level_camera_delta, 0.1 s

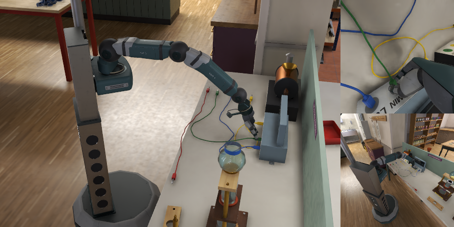R 406 1145 1534, 40 61 -68, 23 65 72, 5, tips 17 32 124, 16 59 126, 7 45 62. Base. Camera 1970, -1 54 84, 100 2 0

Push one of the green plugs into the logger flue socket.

R500499502500500500504t500496500i500504500m500500500 B500500500
